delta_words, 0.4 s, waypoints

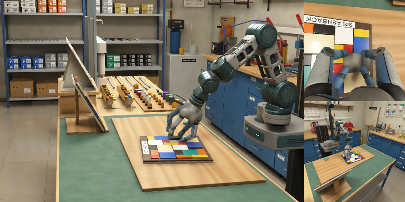R 108 507 1664, -45 88 17, 58 14 80, 55, tips 0 -37 157, 37 0 158, 0 37 157, -36 0 157. Base. Camera 563, 0 22 98, 100 -1 0

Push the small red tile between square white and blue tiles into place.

R near 3 tipleft 1t500500500i500500500m500500500r497500501 B500500500
